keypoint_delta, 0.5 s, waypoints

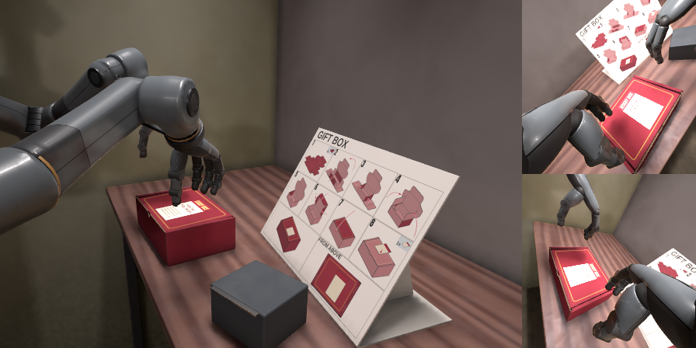R -137 252 700, -15 99 8, 40 -1 92, 62, tips 17 7 123, 27 86 125, 6 86 124, -16 86 121. L -243 233 908, -18 98 -9, -97 -20 -17, 63, tips 16 -7 124, 27 -86 124, 6 -86 124, -16 -86 121. Base. Camera 429, 0 29 96, 100 -2 0

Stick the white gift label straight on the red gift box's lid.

done
